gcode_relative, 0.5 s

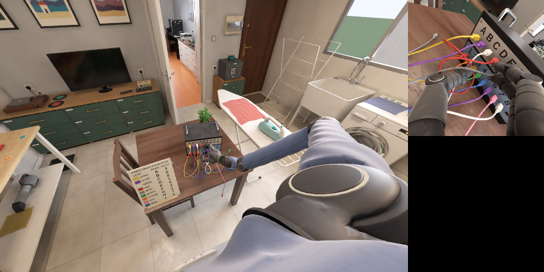R 740 -432 874, 89 19 -41, 38 -80 47, 41, tips 0 -18 176, 15 47 179, -15 44 178. Base. Camera 124 -54 1738, 61 -39 -69, -54 -84 0

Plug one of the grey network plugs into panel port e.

G91 G1 X4.6 Y-3.6 Z0.7 A0.0 B0.0 C0.0 S46.6
M100 (index) 0.0 -1.2 -1.1
M100 (middle) 0.0 6.5 0.8
